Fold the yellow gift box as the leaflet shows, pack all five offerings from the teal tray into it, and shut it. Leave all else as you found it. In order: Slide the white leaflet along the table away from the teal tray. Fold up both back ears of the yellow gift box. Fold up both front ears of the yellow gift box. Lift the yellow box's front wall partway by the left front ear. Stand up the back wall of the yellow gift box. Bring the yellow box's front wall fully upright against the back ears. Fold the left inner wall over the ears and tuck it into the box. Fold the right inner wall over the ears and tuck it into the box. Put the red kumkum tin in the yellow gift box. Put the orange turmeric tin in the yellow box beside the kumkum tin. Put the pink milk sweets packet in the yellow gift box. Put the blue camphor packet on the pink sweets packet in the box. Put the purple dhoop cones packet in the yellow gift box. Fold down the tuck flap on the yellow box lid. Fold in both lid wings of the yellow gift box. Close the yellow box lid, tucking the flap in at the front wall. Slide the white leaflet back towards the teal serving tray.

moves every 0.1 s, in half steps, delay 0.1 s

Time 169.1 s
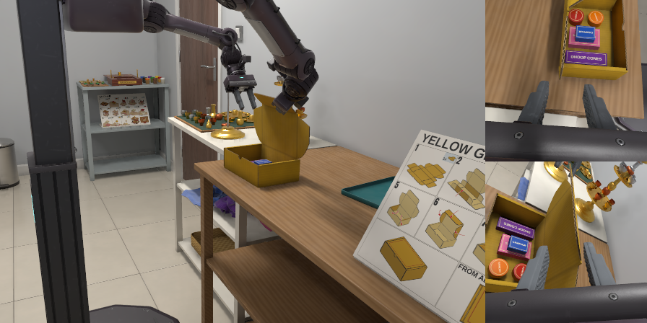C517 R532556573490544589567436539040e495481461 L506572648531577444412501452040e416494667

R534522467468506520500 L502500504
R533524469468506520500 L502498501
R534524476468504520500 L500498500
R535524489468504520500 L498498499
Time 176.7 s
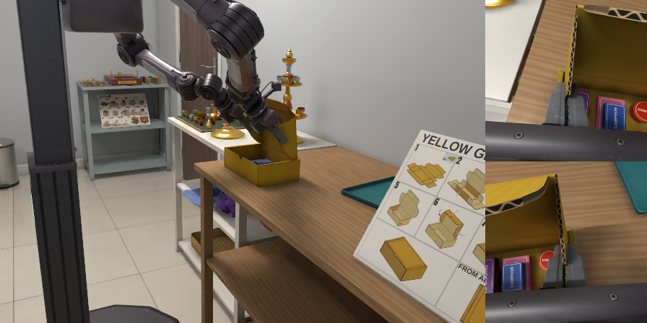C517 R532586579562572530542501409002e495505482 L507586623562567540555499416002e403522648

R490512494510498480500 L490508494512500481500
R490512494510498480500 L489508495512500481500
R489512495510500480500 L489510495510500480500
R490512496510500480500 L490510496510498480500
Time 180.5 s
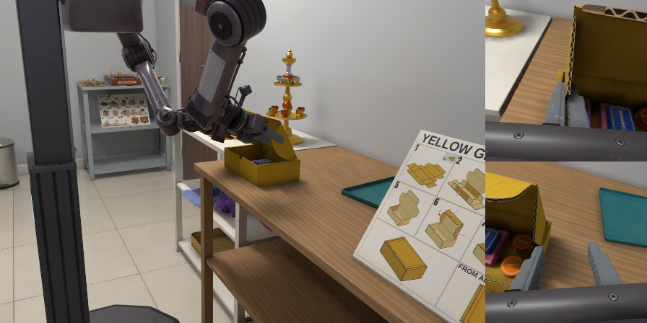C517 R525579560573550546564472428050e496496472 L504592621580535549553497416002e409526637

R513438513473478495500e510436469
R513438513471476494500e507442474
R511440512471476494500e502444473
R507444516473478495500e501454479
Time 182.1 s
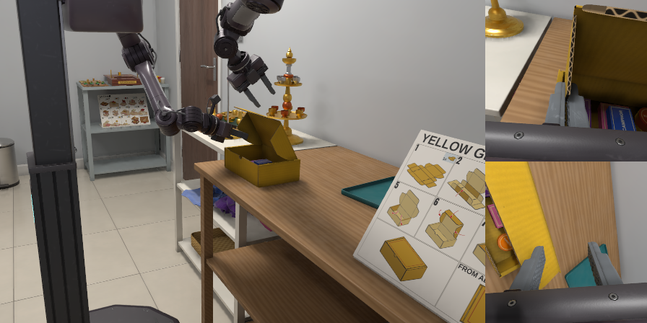C517 R517555590555576534573436526050e509482497 L504592621580535549553497415002e409526637

R487500518
hold
hold
R498500496
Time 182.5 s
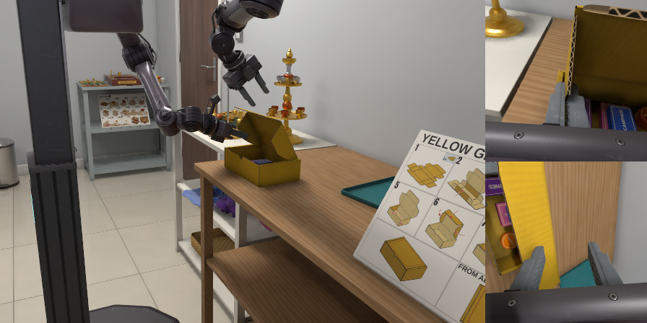C517 R514555595554579530569438538050e509484507 L504592622580535549554497416002e409526637

hold
hold
R499500502
hold
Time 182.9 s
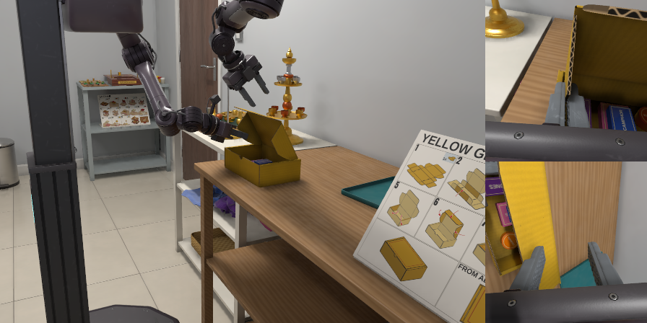C517 R514556595554579530569438538050e509484507 L504592621580535549554497416002e409526637

R498500499
hold
hold
R498514496499498502500
R496530495498498503500
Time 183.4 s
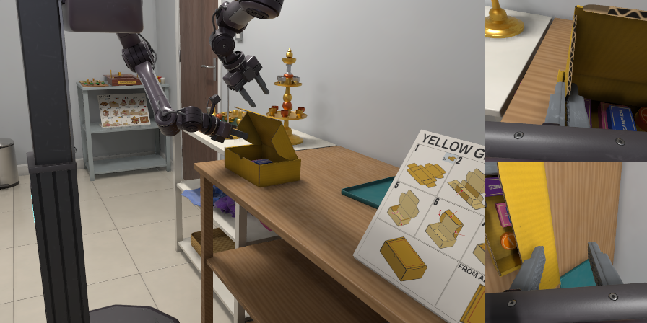C517 R514556595554579530569438538050e509484507 L504592621580535549554497416002e409526637

R496538495496498507500
R497538498494500510500
R499538502493500512500
R501538503493500512500
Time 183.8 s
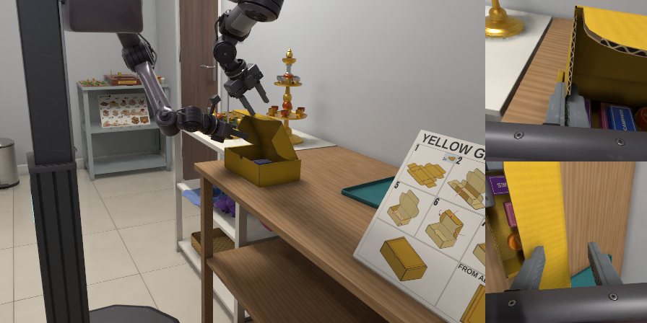C517 R514564594550582528571443541050e509486507 L504592621579536549554497416002e409526637

R500538500494500513500
R498538499494500513500
R502536501493500512500
R507532504493500512500e498502522
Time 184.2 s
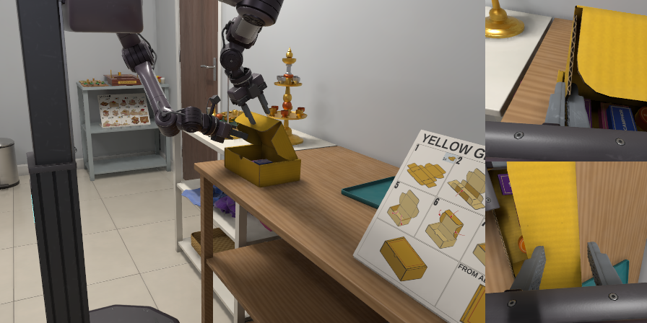C517 R514572595541588524576452543049e508488509 L504592621580535549554497416002e409527636

R507518504
R503506502
hold
hold
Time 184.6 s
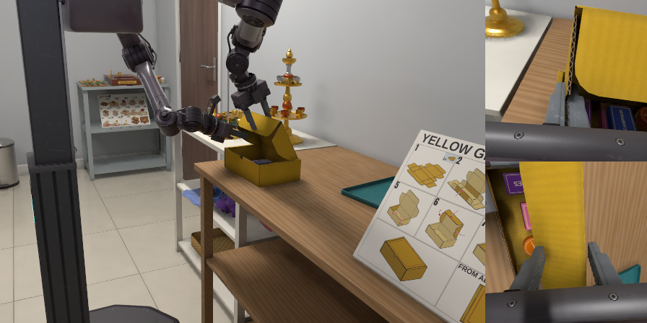C517 R516576596536591521579458545050e508488511 L504592622579535549554497416002e409527637

L498498499499500497522
hold
hold
R498502499 L497498498501500498500
hold
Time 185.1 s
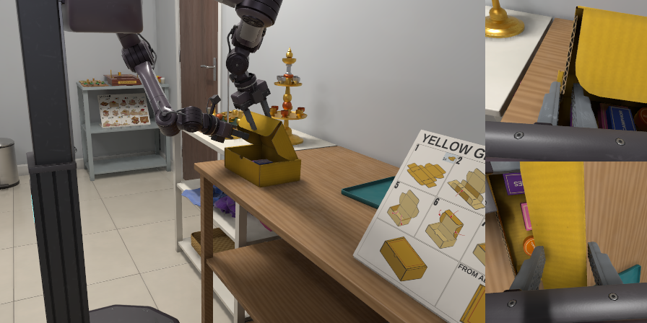C517 R516576596536591521579458545050e508488511 L504592622580535549554496416020e409527637

hold
hold
hold
L493496496
R497502498 L466482479500498500500e498498503
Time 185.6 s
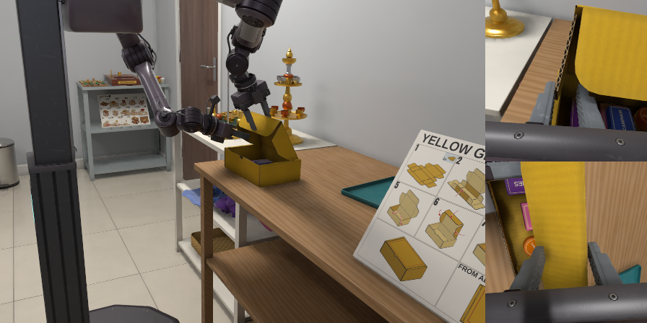C517 R516576596536591521579458545050e508488511 L503592621580535549554497416024e409527636

L438472471498500503536e476502509
R499500497 L433488501496510507500e440494543
L444510541494520510500e430472579
L466520559490524513500e445450593
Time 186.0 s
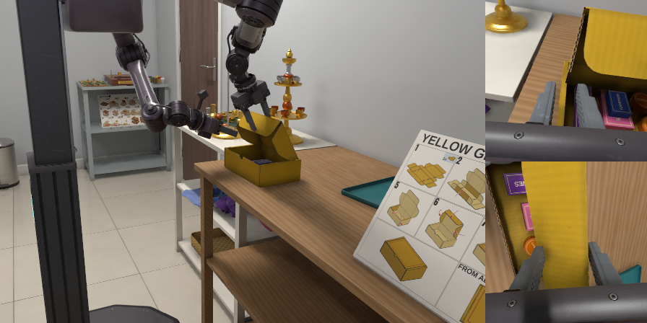C517 R516576596536591521579458545051e508488511 L492589620580539545550497413026e402526641

L487524555484524514500e463442583
L513524536481520516500
R498500499 L532524520478518520500
L532522508481514516500
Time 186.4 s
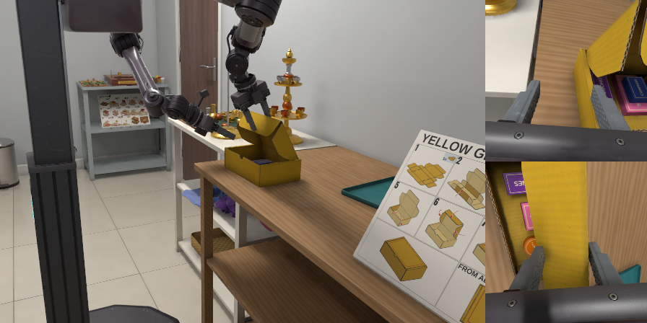C517 R516576596537591521579458545050e508488511 L491594630581552526536490407060e393515658

L521522504488508511500
L511522497494504506500
R497502498 L504522493
R490512494
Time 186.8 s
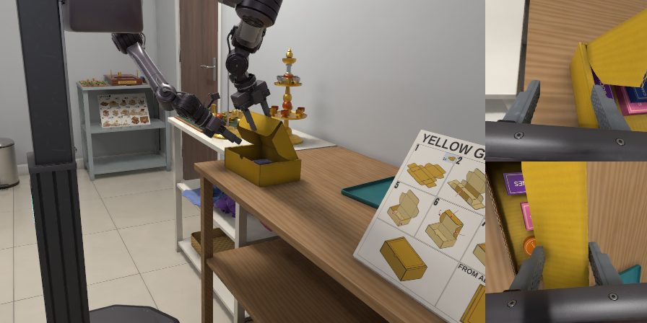C517 R516576596537591521579458545050e508488511 L496600631578560517532485406060e394512661

R483526489500500500491 L498504496
R478536486
R481536488
R487536490501500498500
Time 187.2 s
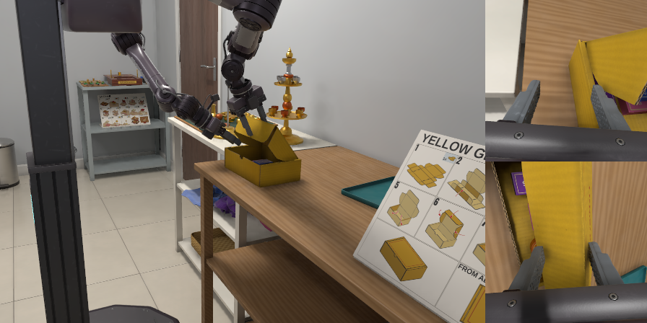C517 R512581594537591521579457545051e507490511 L496600631579559517532484407060e395513660

R491534492503500495500
R497522493
R500510496501500498500
hold
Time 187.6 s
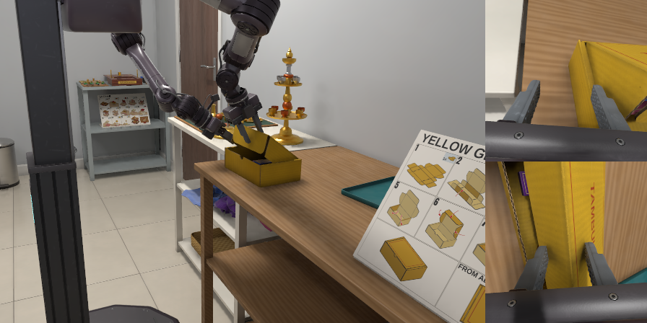C517 R510586593539589522578455544043e506493510 L496600631579559517532484407060e395513660

L498504499
hold
hold
R501514498504500493500
R498526496507498485500
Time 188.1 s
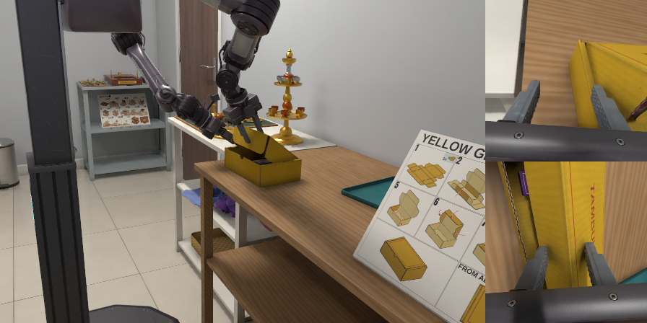C517 R510587593540589523577454544042e506493510 L496600631579559517532484407060e395513660

R494528494508500484500
R493528493509500485500
R491528492507500488500
R491526492504500493500
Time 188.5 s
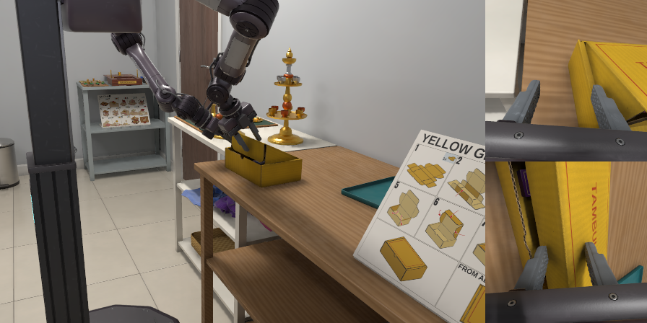C517 R509593592549582529571443542043e505494509 L496600631579559517532484407060e395513660

R494518494
hold
hold
hold
R504498500492500514500
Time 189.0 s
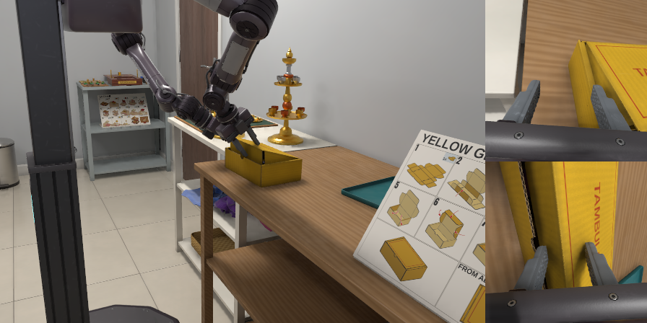C517 R508596592551581530570441541043e505495510 L496600631579559517532484407060e395513660

R506496501484500526526e496508500 L496502500
R503498499488502523500 L486494503
R496500495492502516500 L476482509
R488502493493500512500 L474472512
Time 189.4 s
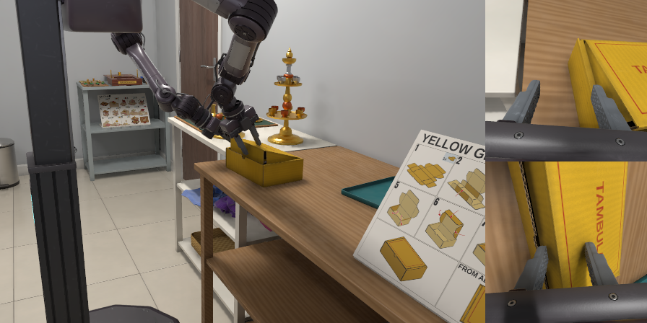C517 R509595592540589523577454545043e504496510 L495600631579560517532485406060e394512660

R486502492493500512500 L475470510e484476523
R488500493494500510500 L475472510
R488502493494500510500 L478474510
R491510495 L485484505
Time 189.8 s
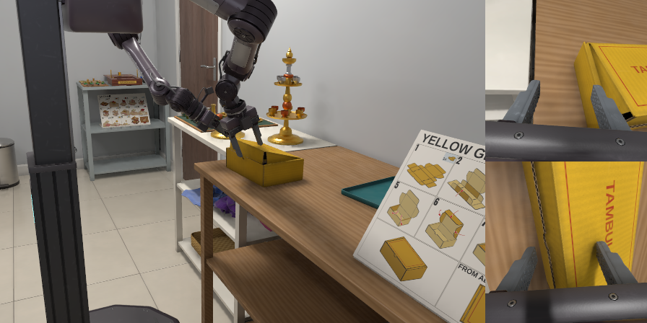C517 R507596590532593518580463547069e504497511 L490594634578560517532485406060e389508665

R494520494
R494526494
R496528495
R496526495
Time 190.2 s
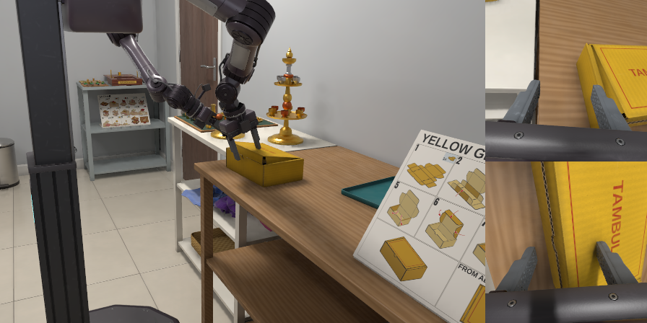C517 R505599590530594517581466547070e503499511 L488592635578560517532485406060e387506666

R498524496
R498514496
hold
hold
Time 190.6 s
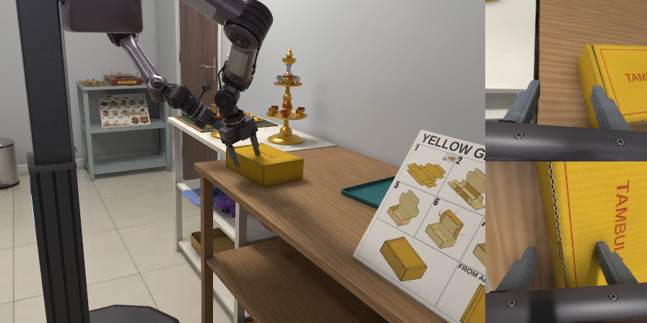C517 R505604590530594517581466547070e502501512 L488592635578560517532485406060e387506666

R499502497
hold
L499498494
hold
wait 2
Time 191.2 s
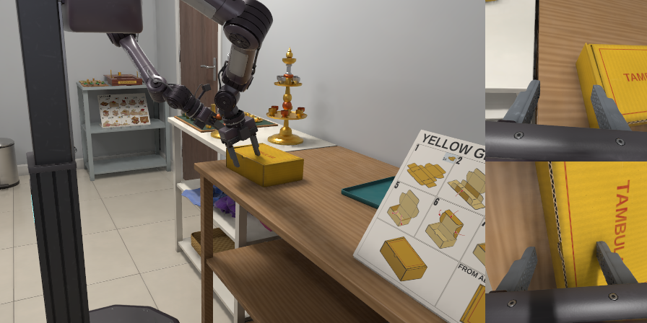C517 R505604590530594517581466547070e502501512 L488592634578560517532485406060e387506666

R498458496e510482495 L490464508500502500470
R497418493502502501520e519468484 L483434516499504502500
R499412478504508500500 L489440510495514504500
R497428456507514500500 L498466499489526507500
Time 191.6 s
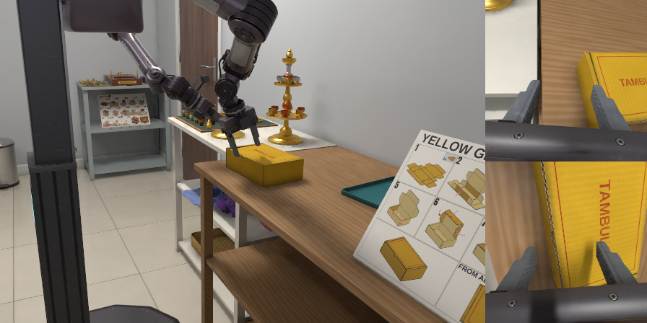C517 R505593589530594518582465546070e504497510 L486584637578561514529484406058e384501670

R495446431511522497500 L506480494486530508500
R497460414515528498500 L508486491488532509500
R495466405517528499500 L510486492488532509500
R493468404515530498500e485468394 L508486495486532510500
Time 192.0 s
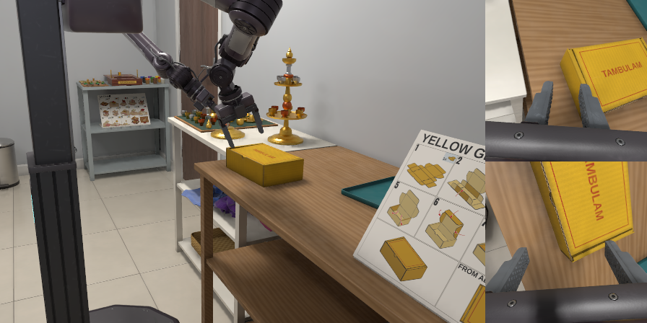C517 R504582573534592521588461528090e505493493 L487579636575565491509477403030e380492674

R492468403517530496500 L505486496486532510500
R493468413515528498500 L505486496485530509500
R494480445510516499500 L503486495485530509500
L505486496488532509500
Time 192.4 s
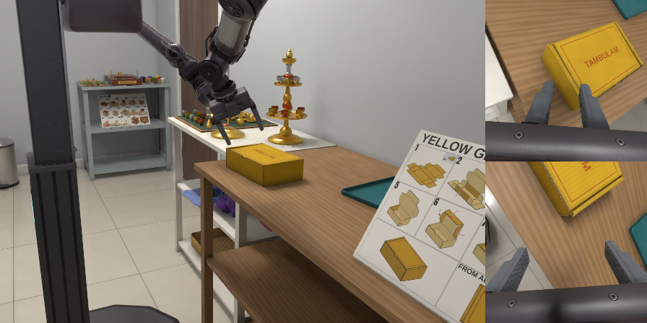C517 R502576554540589523591458504090e499485469 L489577635565568467488466407030e382487676

L506486499488532509500
L506486499486532510500
L504484498486532510500e549490500
L501484494488528509500e555492499
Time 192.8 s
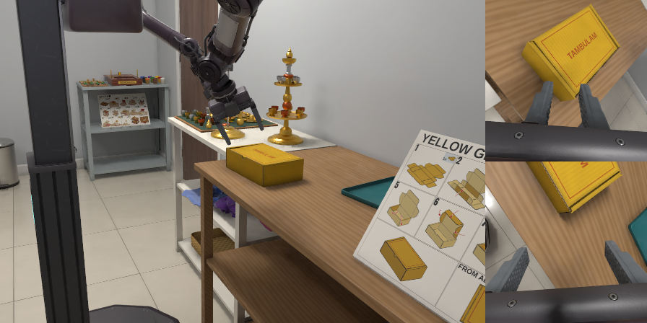C517 R503576554540588524591458504090e498484466 L490574635550568446469455416030e389486677

L500488496492518505500
hold
hold
L497500498
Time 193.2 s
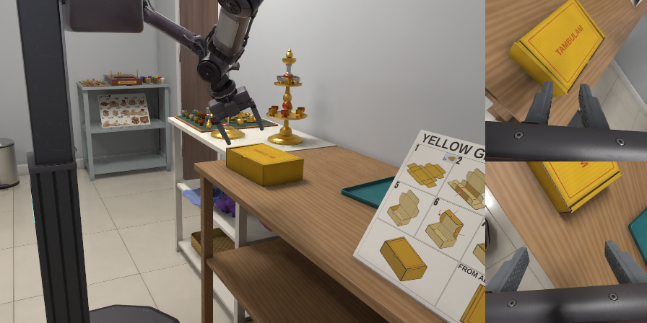C517 R502576553540588524591458504090e498484466 L491572634541567438462450422030e396484677

hold
hold
R499500497
R499500497
hold
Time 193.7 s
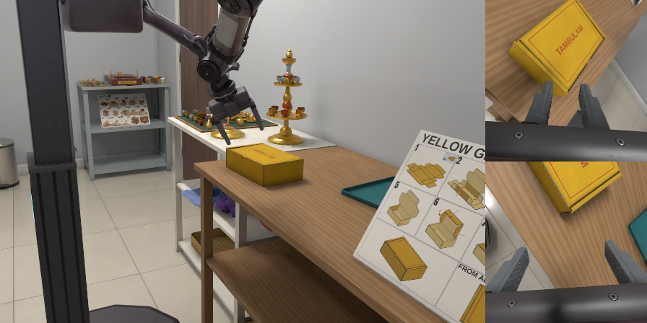C517 R502576553540588524591458504090e498484466 L491572634541567438462450422030e396484677

hold
B501498497
B504493489
B508486477
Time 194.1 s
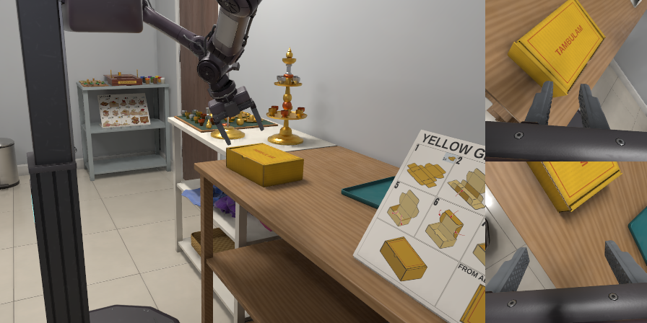C517 R503576553540588523591458503090e498484465 L491572634541566437461450422030e397484676

B512478464
B515471453
B518464444
B520460436
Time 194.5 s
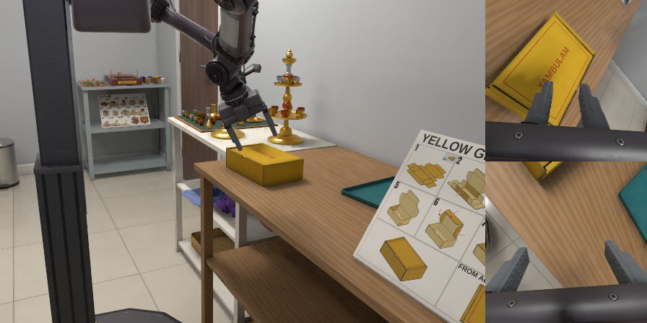C517 R513576533543588518590458493090e497484449 L511572615533566433453450427030e418484670

B522456430
B523454426
R496498499 B523453424
B522453424
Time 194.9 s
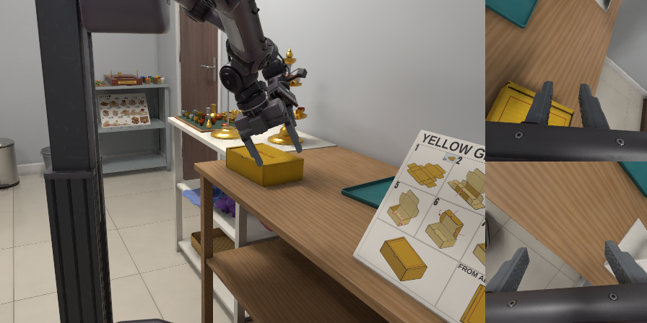C517 R524576494546588509587458473090e491484417 L540572575518567427438450439030e459484649

B522454426
B521457431
B520461437
B517466445
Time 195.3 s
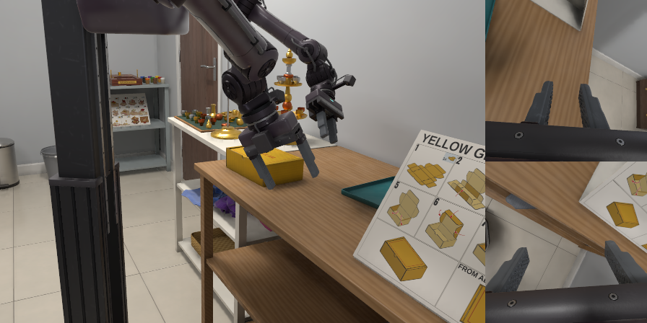C517 R526576453547588499579458455090e477484385 L559572528501567426426450454030e498484619

B514472455
B511479466
B508487478
B504494490
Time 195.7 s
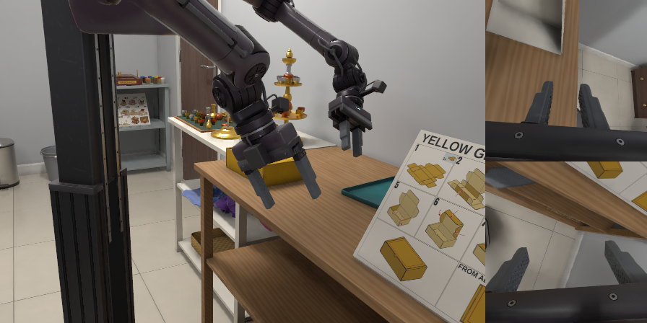C517 R523576429546588493572458445090e464484367 L565572499492567426421451464030e518484595

R499498506498502500500
hold
hold
hold
